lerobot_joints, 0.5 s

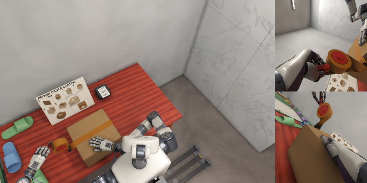R joints 50 20 -101 117 -17 -65 80, 390 116 137, 34 28 -90, 70 57 44, 30, tips 57 103 74, 27 144 96, 4 154 101, -18 145 97, -40 123 85. L joints 9 39 34 86 121 -87 -95, 498 431 351, 70 -53 -48, 1 68 -73, 16, tips 11 -28 124, 22 -59 125, 4 -60 126, -12 -60 121, -28 -60 110. Torso joints 790. Base. Camera -188 193 1724, 46 -32 -83, -55 -83 2
{"right_j1.pos": 49.5, "right_j2.pos": 20.1, "right_j3.pos": -101.3, "right_j4.pos": 117.2, "right_j5.pos": -16.6, "right_j6.pos": -64.8, "right_j7.pos": 79.8, "right_grip.pos": 31, "right_thumb_x.pos": 56.8, "right_thumb_y.pos": 103.5, "right_thumb_z.pos": 74.3, "right_index_x.pos": 26.6, "right_index_y.pos": 143.5, "right_index_z.pos": 96.4, "right_middle_x.pos": 4.3, "right_middle_y.pos": 153.7, "right_middle_z.pos": 101.1, "right_ring_x.pos": -17.8, "right_ring_y.pos": 145.0, "right_ring_z.pos": 97.2, "right_little_x.pos": -39.8, "right_little_y.pos": 123.2, "right_little_z.pos": 85.2, "left_j1.pos": 8.7, "left_j2.pos": 38.8, "left_j3.pos": 34.0, "left_j4.pos": 85.7, "left_j5.pos": 120.6, "left_j6.pos": -87.0, "left_j7.pos": -94.8, "left_grip.pos": 17, "left_thumb_x.pos": 10.9, "left_thumb_y.pos": -28.3, "left_thumb_z.pos": 124.3, "left_index_x.pos": 22.4, "left_index_y.pos": -59.2, "left_index_z.pos": 125.3, "left_middle_x.pos": 4.0, "left_middle_y.pos": -60.1, "left_middle_z.pos": 125.8, "left_ring_x.pos": -12.4, "left_ring_y.pos": -59.7, "left_ring_z.pos": 121.4, "left_little_x.pos": -28.0, "left_little_y.pos": -59.7, "left_little_z.pos": 109.9, "t1.pos": 790.3, "forward.pos": 0.0, "left.pos": 0.0, "turn_left.pos": 0.0}

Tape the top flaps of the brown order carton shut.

{"right_j1.pos": 49.9, "right_j2.pos": 19.9, "right_j3.pos": -101.4, "right_j4.pos": 116.6, "right_j5.pos": -14.3, "right_j6.pos": -64.7, "right_j7.pos": 79.2, "right_grip.pos": 27, "right_thumb_x.pos": 57.0, "right_thumb_y.pos": 103.3, "right_thumb_z.pos": 75.2, "right_index_x.pos": 26.9, "right_index_y.pos": 139.0, "right_index_z.pos": 101.3, "right_middle_x.pos": 4.2, "right_middle_y.pos": 148.9, "right_middle_z.pos": 106.5, "right_ring_x.pos": -17.8, "right_ring_y.pos": 140.9, "right_ring_z.pos": 102.2, "right_little_x.pos": -39.7, "right_little_y.pos": 123.0, "right_little_z.pos": 84.5, "left_j1.pos": 12.8, "left_j2.pos": 35.7, "left_j3.pos": 35.8, "left_j4.pos": 63.7, "left_j5.pos": 127.9, "left_j6.pos": -95.7, "left_j7.pos": -100.8, "left_grip.pos": 1, "left_thumb_x.pos": 15.0, "left_thumb_y.pos": -62.3, "left_thumb_z.pos": 111.3, "left_index_x.pos": 20.8, "left_index_y.pos": -45.4, "left_index_z.pos": 120.0, "left_middle_x.pos": 4.4, "left_middle_y.pos": -53.4, "left_middle_z.pos": 122.9, "left_ring_x.pos": -11.8, "left_ring_y.pos": -51.1, "left_ring_z.pos": 118.2, "left_little_x.pos": -26.9, "left_little_y.pos": -55.7, "left_little_z.pos": 108.9, "t1.pos": 790.2, "forward.pos": 0.0, "left.pos": -0.1, "turn_left.pos": 0.0}
